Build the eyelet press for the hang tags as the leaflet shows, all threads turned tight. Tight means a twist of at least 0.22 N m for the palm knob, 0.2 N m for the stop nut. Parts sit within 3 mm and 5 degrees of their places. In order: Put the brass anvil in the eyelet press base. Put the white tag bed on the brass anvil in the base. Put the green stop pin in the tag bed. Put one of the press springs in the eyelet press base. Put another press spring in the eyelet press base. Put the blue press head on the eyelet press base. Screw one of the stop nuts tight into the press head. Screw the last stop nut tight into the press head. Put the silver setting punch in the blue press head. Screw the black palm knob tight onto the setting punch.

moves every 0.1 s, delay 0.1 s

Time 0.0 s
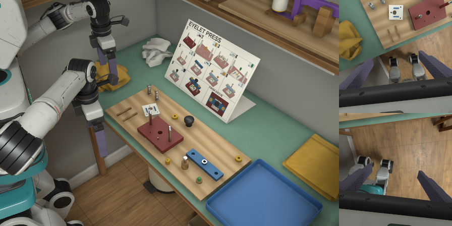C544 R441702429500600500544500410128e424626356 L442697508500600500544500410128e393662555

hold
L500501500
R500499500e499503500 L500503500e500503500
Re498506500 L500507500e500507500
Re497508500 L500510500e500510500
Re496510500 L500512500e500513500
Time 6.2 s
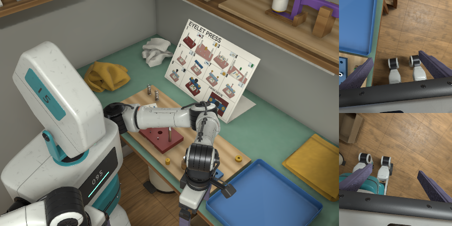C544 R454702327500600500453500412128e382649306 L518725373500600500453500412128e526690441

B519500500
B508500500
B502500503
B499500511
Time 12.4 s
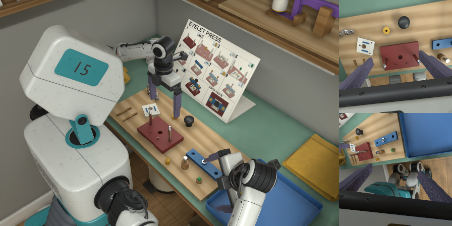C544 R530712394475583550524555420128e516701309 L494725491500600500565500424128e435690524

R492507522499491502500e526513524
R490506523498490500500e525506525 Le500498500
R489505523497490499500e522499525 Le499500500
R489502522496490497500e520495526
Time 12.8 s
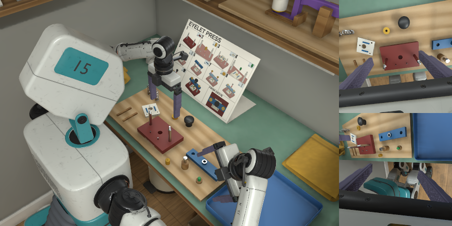C544 R527715403465582545533556424128e528707319 L494725491500600500565500424128e435690524

R489501520495491495500e519491527
R490502518494492494500e516487526
R491502515493493494500e512482523
R492501513493494493500e509478522
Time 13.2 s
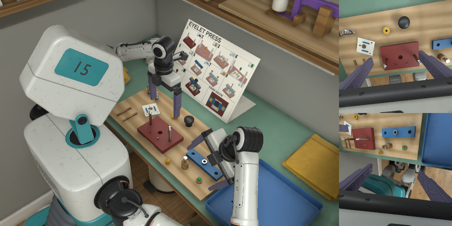C544 R522716412466588533547547425128e536703331 L494725491500600500565500424128e435690524

R493500511493494492500e507477522
R494500509492495491500e505477519
R496499507492496491500e503477518
R498499506493497491500e500476516
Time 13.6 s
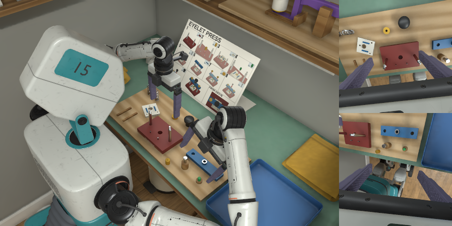C544 R519716417474595520559531425128e539693340 L494725491500600500565500424128e435690524

R500499504494498491500e498477513
R500499502494499491500e497479511
R501499501494500492500e496481510
R502498501495500493500e495482508
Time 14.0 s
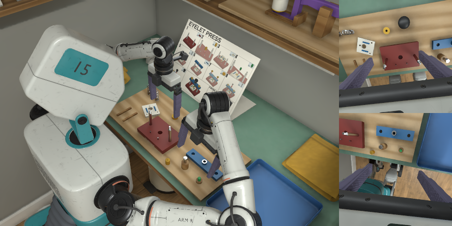C544 R518716419487599509564515425128e539683347 L494725491500600500565500424128e435690524

R502497501496500494500
R501498500497500495500e496487505
R501499499497501496500
R501499499498501497500
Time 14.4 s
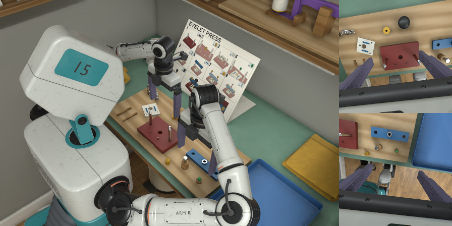C544 R519715419497600502565504424128e537676350 L494725491500600500565500424128e435690524

R501499500499500498500
hold
Re498497499
hold
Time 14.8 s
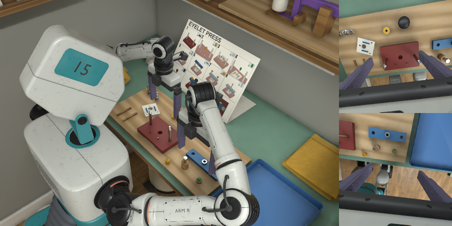C544 R520715419500600500565500424128e537675351 L494725491500600500565500424128e435690524

hold
R500498500500500500460 L496497506e493495503
R499497502500500500460 L490495513e484489507
R491497511500500500460 L482498524e471485513
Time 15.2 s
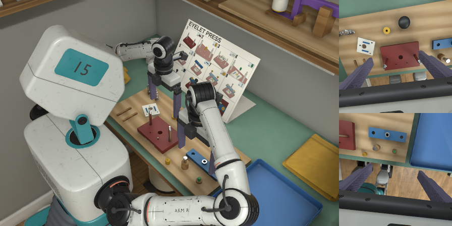C544 R520714419500600500565500424128e536674351 L493725492500600500565500424128e434689524

R483499521 L476502532e460484516
R474500532500500500460 L473505538e455484515
R468500539500500500460 L472505539e455485512
R466500542500500500460 L472505538e456488509
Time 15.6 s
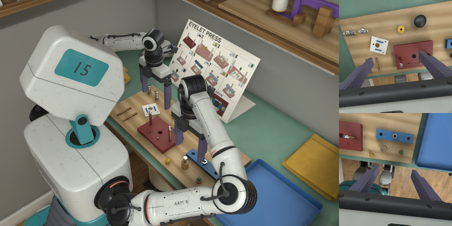C544 R513714427500600500565500424088e535669359 L484725505500600500565500424128e418682530

R467500540501500500467 L471506538e461497508
R474500533 L472506539
R481502524 L472505539
R490512513 L472505538
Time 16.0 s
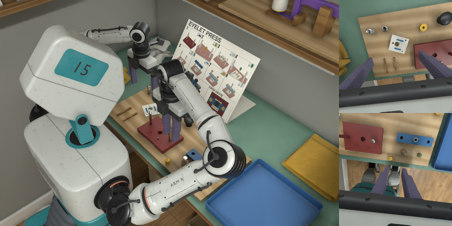C544 R499714444500600499565499424034e531662378 L471728521500600500565499424128e400681534

R497523504 L472505538
R501536500e508510499 L473505538
R501545499e509513500 L473505536
R500548499e510516503 L478505529
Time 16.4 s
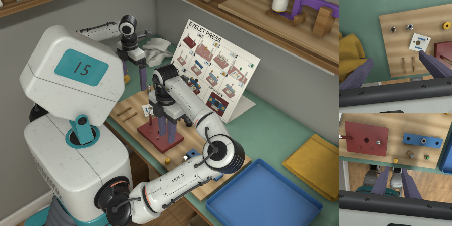C544 R497723447500600500565500424034e532664381 L459730538500600499565499424128e388687537

R500546500e509516505 L485504520
R500537500 L493502510
R500526499 L498500504
R500513500
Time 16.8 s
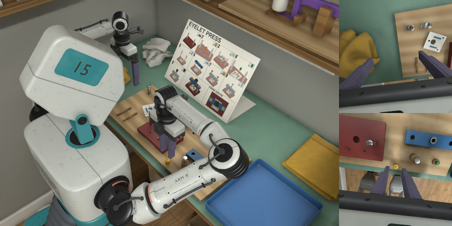C544 R496743447500600500565500424034e536671383 L452731547500600499565499424128e382689537

R500504500
hold
L500500499
R500501500
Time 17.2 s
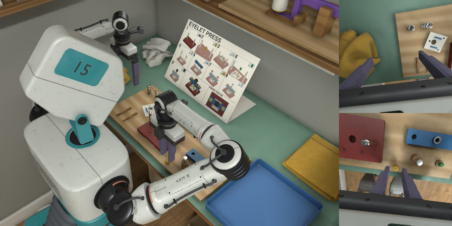C544 R496746447500600500565500424034e537672383 L452731547500600500565500424128e382689537

R500507500
R501513500
R501515500
R500514500
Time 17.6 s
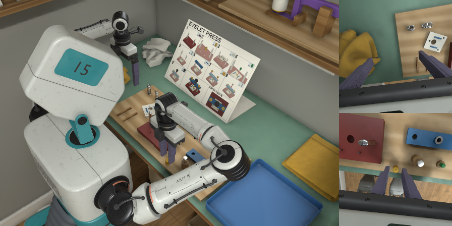C544 R497749447500600500565500424034e537673384 L452731547500600500565500424128e382689537

R499509500
hold
hold
hold
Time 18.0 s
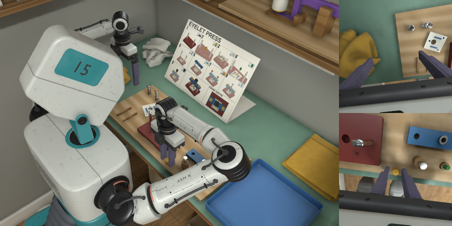C544 R497753447500600500565500424034e538675385 L452731547500600500565500424128e382689537

R500500500500500500466
hold
hold
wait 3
R500494501
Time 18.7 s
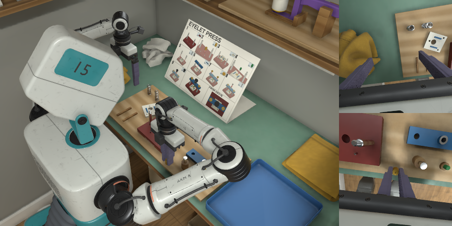C544 R497753447500600500565500424016e538675385 L452731547500600500565500424128e382689537

R500483504e494490501
R498474512
R495470523
R493468531
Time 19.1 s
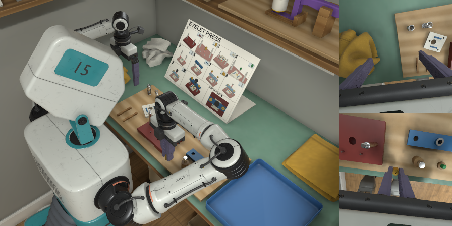C544 R496746449500600500565500424016e536672386 L452731547500600500565500424128e382689537

R492467536
R491466538500500500500
R491466539
R491477539e476491531
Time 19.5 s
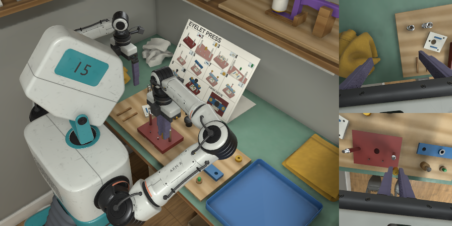C544 R493732464500600499565500424016e529667398 L452731547500600500565500424128e382689537

R492496539e478498532
R494518531
R497538517
R499543506
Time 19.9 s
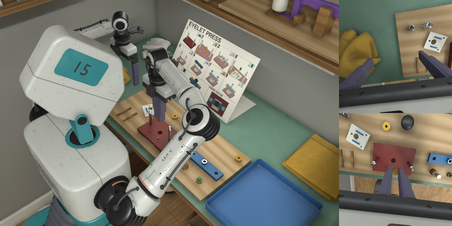C544 R489729480500600499565499424016e520667412 L452731547500600500565500424128e382689537

R500536501
R500523500
R500511500
R500504500
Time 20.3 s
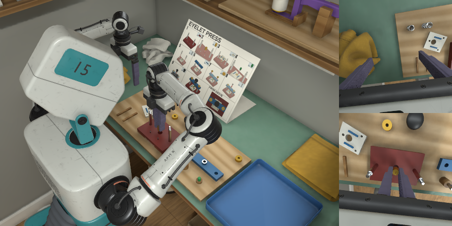C544 R489744481500600500565500424016e523673414 L452731547500600500565500424128e382689537

R501502500
hold
hold
hold
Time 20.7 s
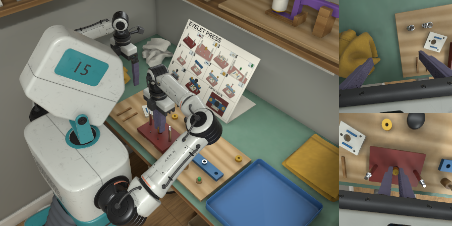C544 R489746481500600500565500424016e523674415 L452731547500600500565500424128e382689537

R500503499
R500505499
R500506500
R500505500
hold
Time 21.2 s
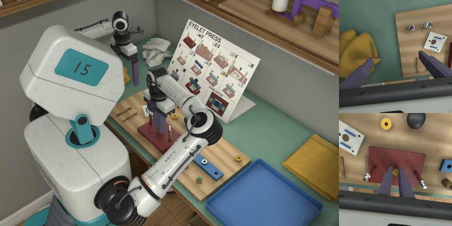C544 R489747481500600500565500424016e523674415 L452731547500600500565500424128e382689537

R500501500
hold
hold
R500504500
R500508500
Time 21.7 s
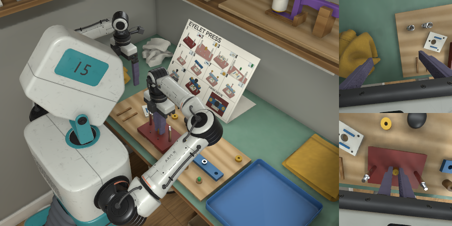C544 R489748481500600500565500424016e523675415 L452731547500600500565500424128e382689537

R500507500
hold
hold
R500502500500500500512 L500500500500500500460
L500500500500500500460
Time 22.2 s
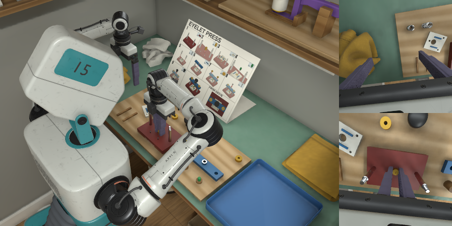C544 R489750481500600500565500424016e524676415 L452731547500600500565500424128e382689537

L500500501500500500460
L500500501500500500460
L500500500500500500481
hold
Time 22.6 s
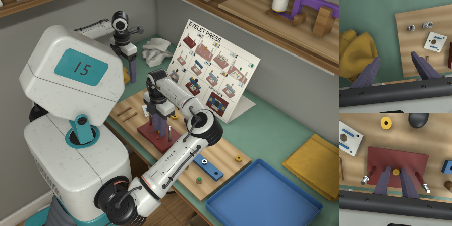C544 R489750482500600500565500424028e524676415 L452731547500600500565500424088e382689537

R501500499
R501489499e497492498
R501475499e494486496 L501499499
R501460498 L504495495500501500500
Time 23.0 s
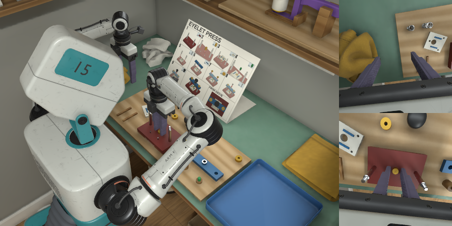C544 R489747481500600500565500424028e523674415 L452731547500600500565500424086e382689537

R503453495 L509492490500503500500
R510456484 L517500482500507500500e512493499
R517466473 L523511475500511500500
R523483463 L527517470500513500500
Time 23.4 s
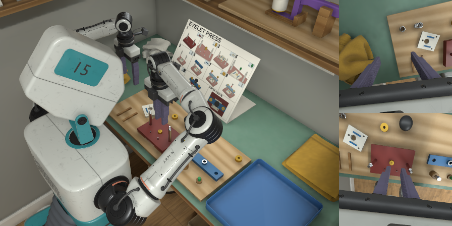C544 R492728476500600500565500424028e522667409 L457731541500600500559500419086e386687537

R527499458e522500458 L529518468500514500500
R528510456e522504456 L529518468500514500500
R528514457 L528518469500513499500
R528515457 L525520471500512499500
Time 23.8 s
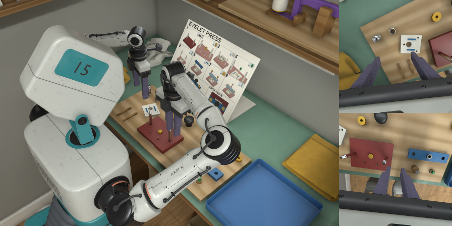C544 R504728458500600501565501424028e531667391 L470738528499600500541501409086e396687537

R527515457 L522521475499511500500
R527515457e511515454 L515520484499507500500
R527516457e508516454 L507518493
R526518459e506520455 L501512498
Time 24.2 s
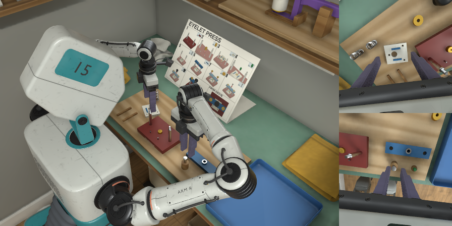C544 R516735440500600501565501424028e539673371 L478747519499600500529500404086e406690536

R524521463e503521460
R516523475
R507522489
R502514497
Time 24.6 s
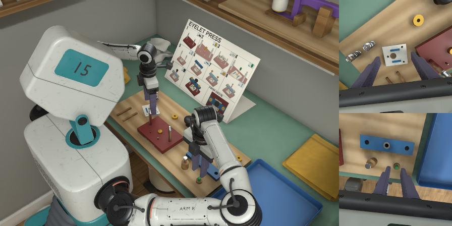C544 R524744426500600501565501424028e540682354 L478749519500600500529500404086e406691537

hold
hold
hold
R500500500 L501507500
L501513500
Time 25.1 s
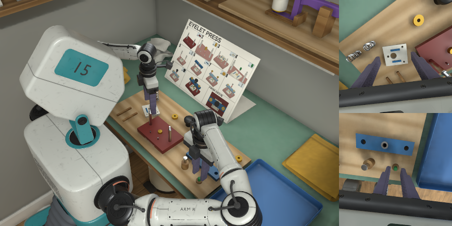C544 R524747426500600500565500424028e541684353 L478749519500600500529500404086e406691537

L500516500e499503501
L500514500
L500508500
hold
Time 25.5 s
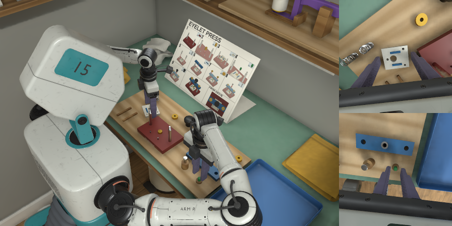C544 R524747426500600500565500424028e541684353 L478755519500600500529500404086e406693537

hold
hold
L500500500501500500460
L500500500501500500460
L500500500500500500460
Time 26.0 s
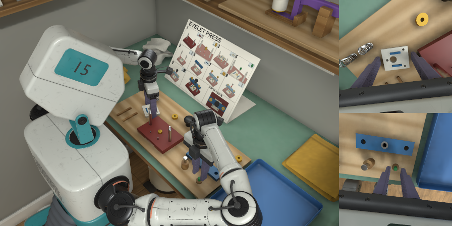C544 R524747426500600500565500424028e541684353 L478756519500600500529500404086e406693537

hold
L500500500
L500500500500500500460
L500500500500500500490
L500500500500500500490
L500493500500500500490
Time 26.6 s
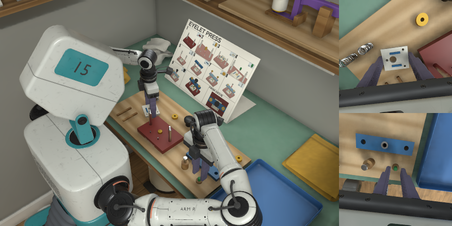C544 R524747426500600500565500424028e541684353 L478756519500600500529500404070e406693537

L500481500
L501467499
L500456497
L502452491500503500500
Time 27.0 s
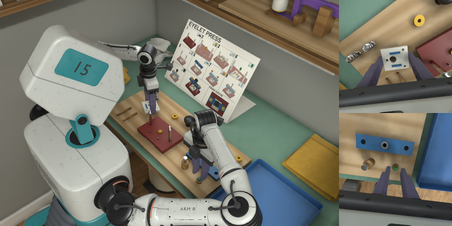C544 R524747426500600500565500424028e541684353 L478748519500600500529500404070e406690536

L504455482500507500500e511477490
L507464472500517501500e516479488
L509475464500532501500e520485488
L510487460500543500500e519485487
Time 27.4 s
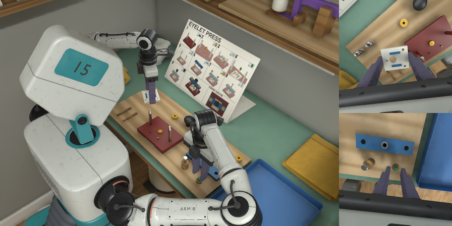C544 R524747426500600500565500424028e541684353 L480729511500600500517500401070e411681532

L510495458500546500500e520489488
L510503457500546500500e523498490
L510512458500546500500e525505491
L509523464499536500500
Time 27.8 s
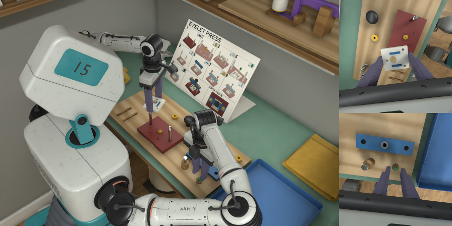C544 R524747426500600500565500424028e541684353 L484726493500600501451501413070e420677527

L507534472499519500500
L504537482499507500500
L502532492
L501521497
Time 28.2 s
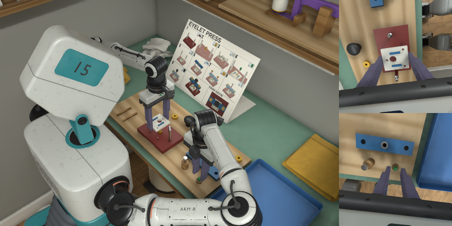C544 R524747426500600500565500424028e541684353 L488739481499600500424500435070e429683525

L500511500
L500504501
L500502500
hold
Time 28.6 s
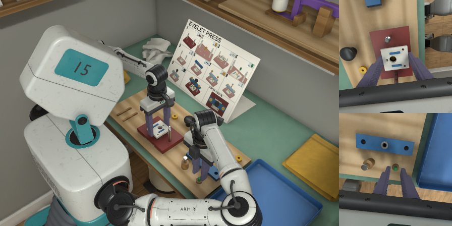C544 R524747426500600500565500424028e541684353 L488745480500600500424500435070e429686526

hold
hold
L500504500
L499508501
L499511501e498502502
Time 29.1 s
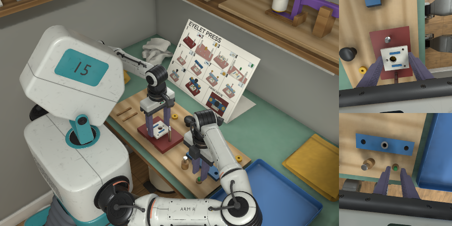C544 R524747426500600500565500424028e541684353 L488746480500600500424500435070e429687526

L500511501500500499500
L500507500
hold
hold
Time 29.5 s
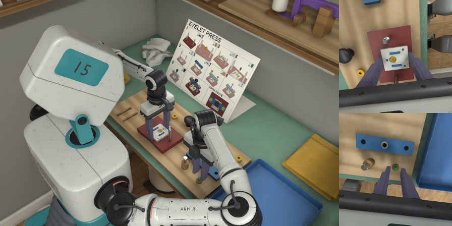C544 R524747426500600500565500424028e541684353 L488750480501600500424500435070e429688527

R500506500
R500512500
R500514499
R500512500
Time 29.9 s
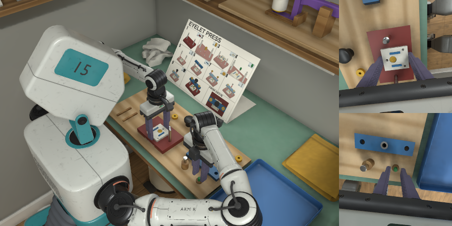C544 R524749426500600500565500424028e541685353 L488750480500600500424500435070e429688527

hold
R499502500
hold
hold
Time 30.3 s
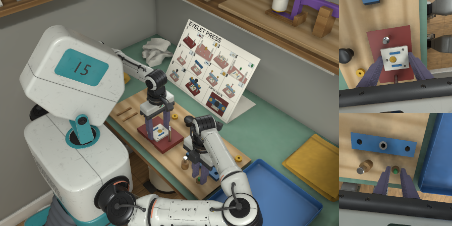C544 R524752426500600500565500424028e542686353 L487750480500600500424500435070e429688527

R501500500500500500472 L500501500500500500512
hold
R500500500
hold
hold
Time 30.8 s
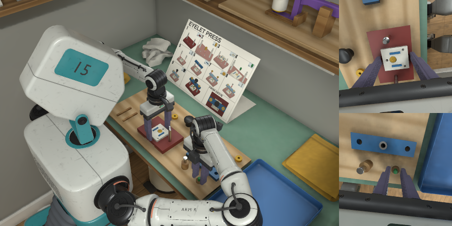C544 R524752426500600500565500424024e542686353 L488750480500600500424500435082e429688527

hold
L500498501
L499488502
R500498500 L497476506501499500500
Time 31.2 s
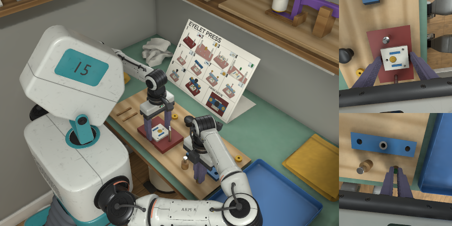C544 R524752426500600500565500424010e542686353 L487750480500600500424500435082e429688527

R500487501 L490474520501495500500
R498475504 L482479535500492500500
R490469517e497480519 L476486545499490500500e460499517
R484469529e496474534 L475491547500490500500e458501516
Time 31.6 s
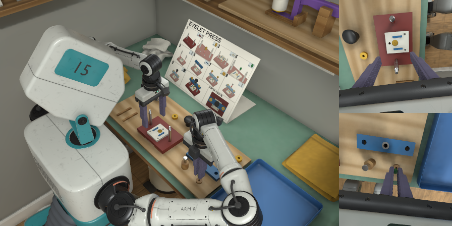C544 R524745428500600500565500424010e541684354 L482740491500600500430500429082e421685530

R479473538e495475543 L475493548500490500500e460504513
R477479542e493480546 L475493547500489500500e462505510
R476481544e490482547 L475492547501489501500e464505507
R476482544e487484546 L475492547501490501500e467505505
